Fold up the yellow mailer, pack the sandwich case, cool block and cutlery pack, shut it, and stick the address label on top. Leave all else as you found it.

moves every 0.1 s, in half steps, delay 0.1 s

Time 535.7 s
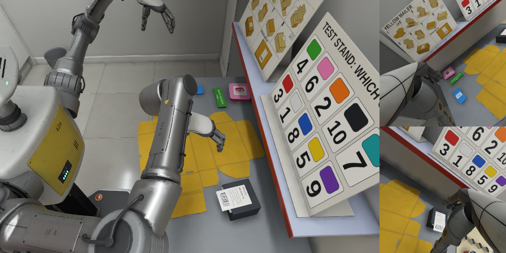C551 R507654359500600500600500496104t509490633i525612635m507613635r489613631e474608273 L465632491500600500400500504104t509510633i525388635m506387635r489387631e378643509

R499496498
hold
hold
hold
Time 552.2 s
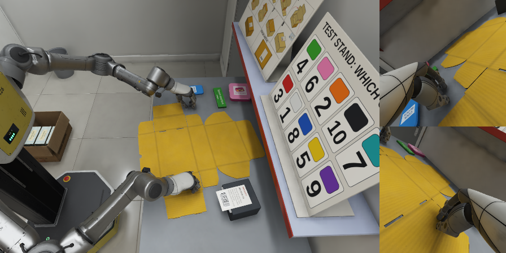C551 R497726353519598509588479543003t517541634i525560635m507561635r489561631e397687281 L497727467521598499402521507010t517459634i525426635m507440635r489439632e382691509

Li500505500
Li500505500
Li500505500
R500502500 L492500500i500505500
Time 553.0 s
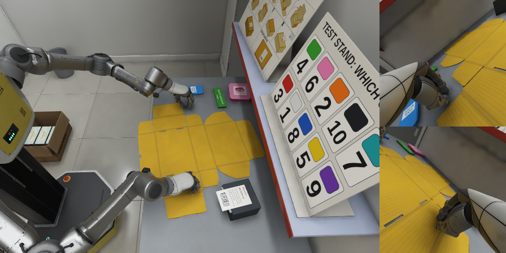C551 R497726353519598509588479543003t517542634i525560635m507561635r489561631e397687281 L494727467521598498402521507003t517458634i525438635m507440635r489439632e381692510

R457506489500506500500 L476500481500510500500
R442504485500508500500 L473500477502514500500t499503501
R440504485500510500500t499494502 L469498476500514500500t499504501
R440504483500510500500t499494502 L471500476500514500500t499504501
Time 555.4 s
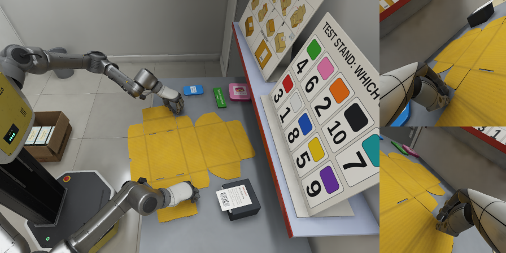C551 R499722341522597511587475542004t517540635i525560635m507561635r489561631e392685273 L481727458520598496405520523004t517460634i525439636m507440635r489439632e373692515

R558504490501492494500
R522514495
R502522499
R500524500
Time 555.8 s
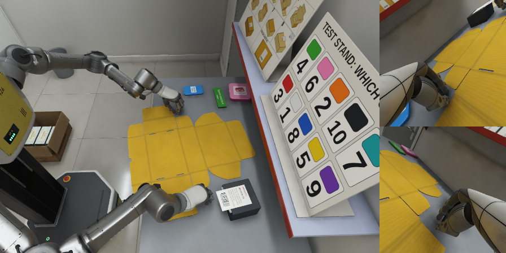C551 R510725340524596513585473546004t517540635i525560635m507561635r489561631e399681278 L481727458520598496405520523004t517460634i525439636m507440635r489439632e373692515

R494516499498500501500 Lt499503501
R484504496497500505500
R469502490497506505500t500499500
R454500484497512503500 Lt499503501
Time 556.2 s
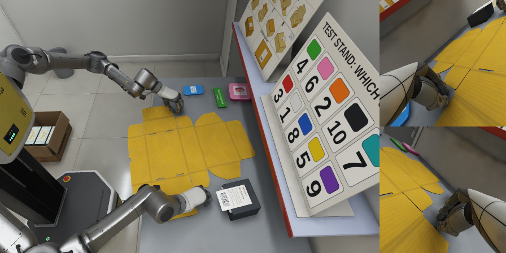C551 R508727339522597512585475546003t517542634i525560635m507561635r489561631e399681278 L481727458520598496405520523004t517460634i525439636m507440635r489439632e373692515

R449500481500514502500
R450500479500514502500t499497500 Lt499502501
R450500479499514504500
R449500481499514504500t499497501
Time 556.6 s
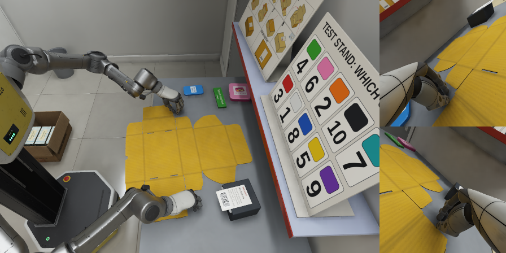C551 R498727335522597508590477537002t517542634i525560635m507561635r489561631e391686272 L481727458520598496405520523003t517459635i525439636m507440635r489439632e373692515

R449500481500512502500
R453500484500512502500
R461500490
R470500497500502502500
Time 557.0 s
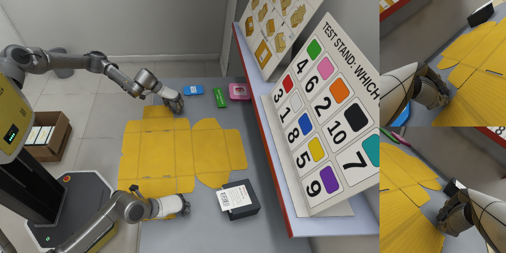C551 R488727331521598506593478528003t517541634i525560635m507561635r489561631e383689267 L481727458520598496405520523003t517459635i525439636m507440635r489439632e373692515

R482500498t500497500
hold
hold
hold
Rt500498501
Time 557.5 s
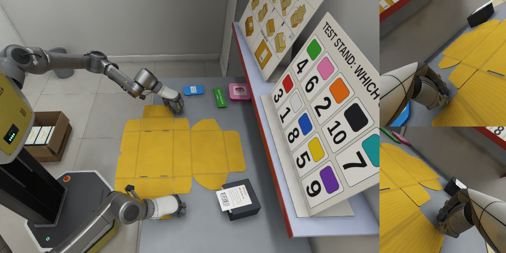C551 R485727330520598506594479528004t517540634i525560635m507561635r489561631e381690265 L481727458520598496405520523003t517459635i525439636m507440635r489439632e374692515

hold
R495486505 L500482500
R489454512500500498500 L502444500
R473442526502500492500t500500501 L510418502492498500500t500500499
R447462548504502484500t500501500 L524428504477496502500t500498499
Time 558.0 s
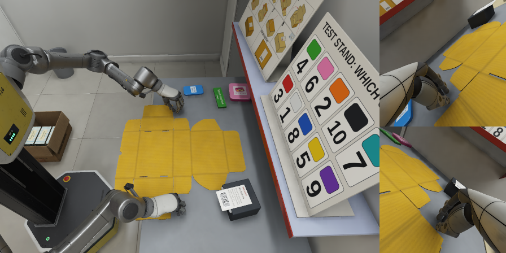C551 R484723331521598506594479528006t517539635i525560635m507561635r489561631e381688265 L482722458520598496405520523005t516461635i525439636m507440635r489439632e375690516

R429488567505502481500t500502499e469552515 L540452506461494507500
R428500574505502481500 L552474507450490510500
R427502576505502481500 L560486507443488512500
R425502576505502479500 L562492507441488512500
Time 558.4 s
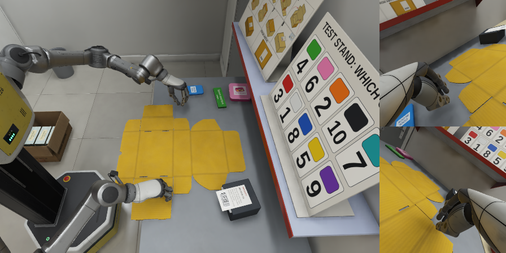C551 R471718344533594509590466526004t517541634i525560635m507561635r489561631e375697267 L489711458516594471403520513003t517459634i525439636m507440635r489439632e379685516

R423502575505500479500 L562490507442488510500
R423502575505500481500 L560492507442488510500
R423502575505502481500 L561494505442488510500
R425504576507502479500e451564562 L563496504442488510500
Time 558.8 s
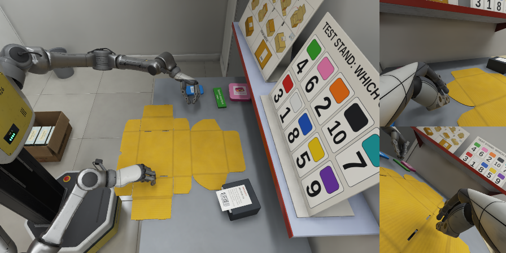C551 R456718360547587512584451523004t517541634i525560635m507561635r489561631e366713277 L503708458511575435401513498003t517459634i525439636m507440635r489439632e386686509

R425504576507500479500 L559500503443488512500
R424504574505500479500 L551506501443486512500
R426504574505502479500e445550564 L540518496454488509500
R428508573505502479500e447540561 L527532490476494504500
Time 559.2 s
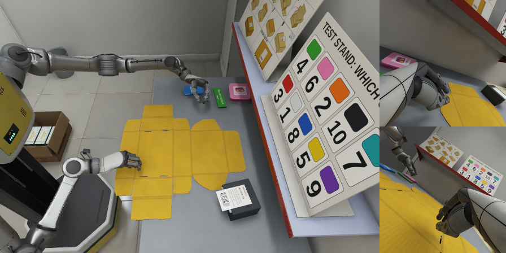C551 R441718376560578515576438519004t517541634i525560635m507561635r489561631e354727291 L516707458513541410401500486003t517459634i525439636m507440635r489439632e396686497

R442520559504500484500 L514544485
R465538532502498492500 L504554484500498500500
R487546511 L499550487
R500538502 L498524491
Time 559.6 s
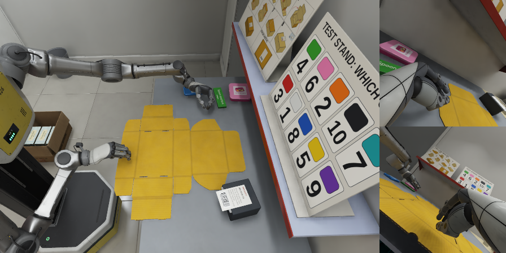C551 R430722388569571516569429517004t517541634i525560635m507561635r489561631e343733300 L520716456514531406401497484003t517459634i525439636m507440635r489439632e402686486

R502530499 L497502495
R502526499
R502524500
R504524499t500498501e503498497
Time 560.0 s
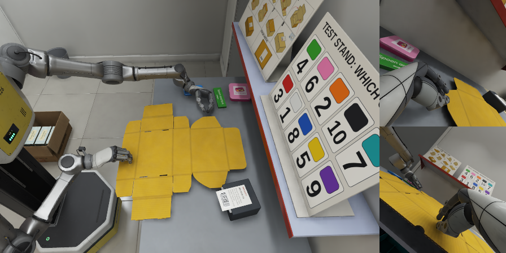C551 R430729389569571517569429517002t517542634i525560635m507561635r489561631e340734300 L520720455515531406401497484003t517459634i525439636m507440635r489439632e403686484

R502520499e505498495 L497498487
R500510498 L498498467
Rt499497501 L496496450
L496494443
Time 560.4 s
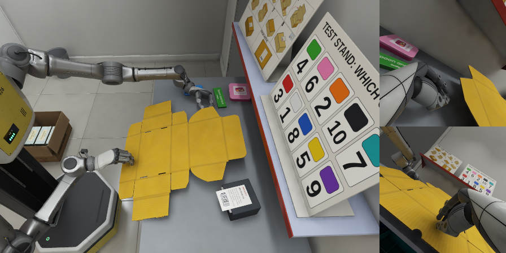C551 R431733389569571517569429517003t517542634i525560635m507561635r489561631e340733299 L521720452514531406401496484003t517459634i525439636m507440635r489439632e403687484

L498496444
L500496444
L497498454
L496498476
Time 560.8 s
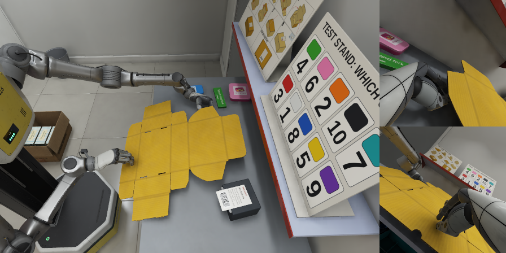C551 R431733389569571517569429517003t517541634i525560635m507561635r489561631e340733299 L521720440514531406401497484003t517459634i525439636m507440635r489439632e401691481

hold
hold
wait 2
L497496497
hold
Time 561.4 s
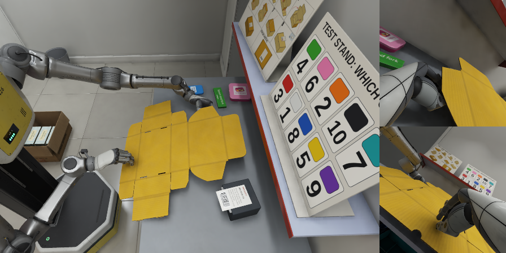C551 R431733388569571517569429517004t517541635i525560635m507561635r489561631e340733299 L521720437515531406401497484003t517459634i525439636m507440635r489439632e401692480

hold
hold
R498494500
R498488500t500497500
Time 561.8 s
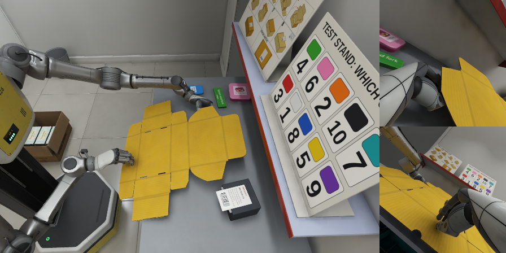C551 R431733388569571517569429517004t517541635i525560635m507561635r489561631e340733299 L521720437515531406401497484003t517459634i525439636m507440635r489439632e401692480

R498484500
R498478500t500499500
R506458500501500496500t500502500
R518442501501500494500e535496507
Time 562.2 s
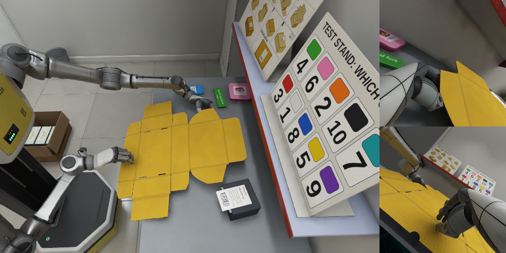C551 R431728389569570517568429517006t517539635i525560635m507561635r489561631e342733300 L521720437515531406401497484003t517459634i525439636m507440635r489439632e401693480

R541450500502500492500e549492508
R562468501502500490500e554488507
R572478502502500490500e552486507
R572484500502500490500e549486508
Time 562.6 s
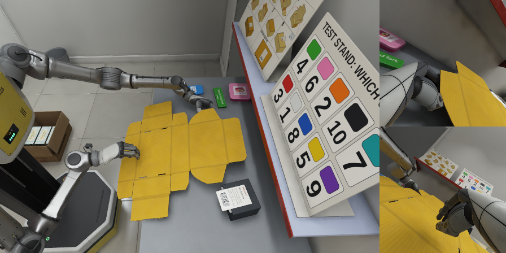C551 R442720389573566518564425516004t517540635i525560635m507561635r489561631e350732301 L521720437515531406401497484003t517459634i525439636m507440635r489439632e401693480

R574494500503500488500e546488507
R570504499503500488500e539490510
R552518499502500490500e523494508
R527530499e507498506
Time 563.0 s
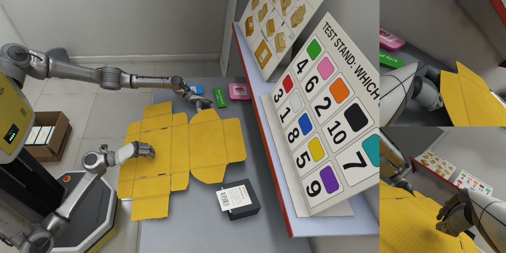C551 R458720389578560519558420515004t517541635i525560635m507561635r489561631e359729303 L521720437515531406401497484003t517459634i525439636m507440635r489439632e400693480

R511530499e501502504
R502524499e499502504
R502524499e499502504
R504524501500500502500t499496501e501500504
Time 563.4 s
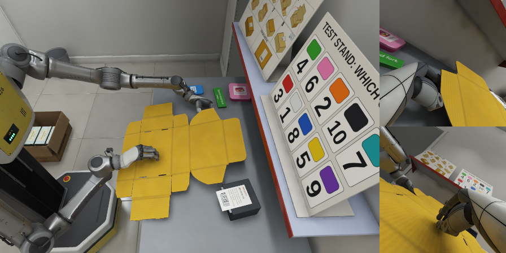C551 R460725389579559519557419514000t518545633i525560635m507561635r489561631e360730303 L521720437515531406401497484003t517459634i525439636m507440635r489439632e400693480

R504528501t499493502
R504528501t498489503
R502524499500500502500t497485504
Rt497482505
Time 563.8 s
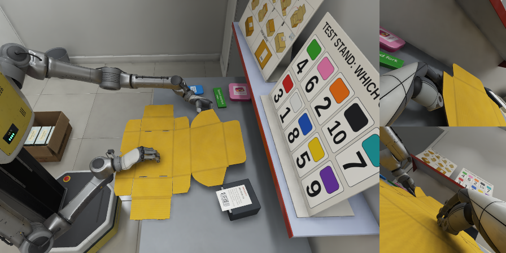C551 R461728389578559519557419514000t519552631i525562636m507561635r489561631e359730304 L520720437515531406401497484003t517459634i525439636m507440635r489439632e401692480

R502514500t496479506m500499500
Rt496476506
Rt495474506 L499494496500502502500
Rt495472506 L498474475493512504500
Rt494470506 L495452453486522507500t500500501
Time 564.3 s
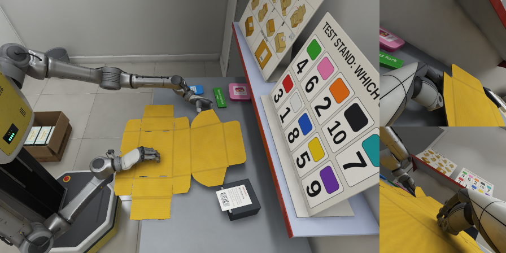C551 R461728389578559519558419514000t519551631i525563636m507560635r489561631e359730304 L520719436513530406401496485003t517459634i525439635m507440635r489439632e401692480

Rt494468506 L490438442482528508500t500501501
Rt494466507 L483436444484530506500
Rt493464507 L468438463495522497500
Rt493462506 L453442480505512487500t500502500e466532551
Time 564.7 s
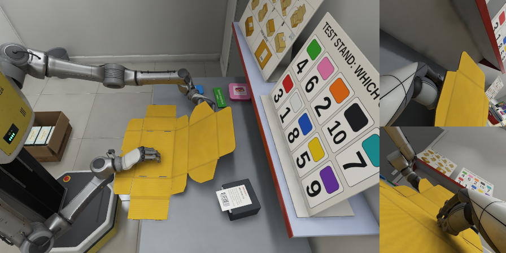C551 R461728389578559519557419514000t519550631i525562636m507560635r489561631e359730304 L518706425493519402401492505002t517458635i525439636m507440635r489439632e409683474

Rt493460505 L438450491509508480500t500503500e449542570
Rt493459505 L428454492510510478500
Rt493458505 L421466492510510478500
Rt493457505 L417474493510510478500
